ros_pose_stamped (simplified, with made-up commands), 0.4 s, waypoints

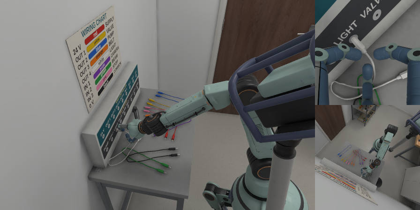R 599 114 76, 77 -11 -63, -59 -47 -65, 23, tips 0 -19 133, 17 9 133, -17 10 133. Base. Camera 131 664 829, 35 -68 -64, -89 -45 -2
pose: {position: {x: 0.5992, y: 0.1141, z: 0.0762}, orientation: {x: -0.762, y: 0.483, z: -0.393, w: 0.180}}
gripper: {position: 0.0225}
thumb: {thumb_x: 0.0000, thumb_y: -0.0188, thumb_z: 0.1326}
index: {index_x: 0.0170, index_y: 0.0094, index_z: 0.1331}
middle: {middle_x: -0.0168, middle_y: 0.0098, middle_z: 0.1329}
base: {forward: 0.0000, left: 0.0000, turn_left: 0.000}

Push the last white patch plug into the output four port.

pose: {position: {x: 0.5497, y: 0.1099, z: 0.0933}, orientation: {x: -0.643, y: 0.656, z: -0.365, w: 0.152}}
gripper: {position: 0.0223}
thumb: {thumb_x: 0.0000, thumb_y: -0.0193, thumb_z: 0.1321}
index: {index_x: 0.0169, index_y: 0.0092, index_z: 0.1330}
middle: {middle_x: -0.0167, middle_y: 0.0099, middle_z: 0.1330}
base: {forward: 0.0001, left: 0.0000, turn_left: 0.000}
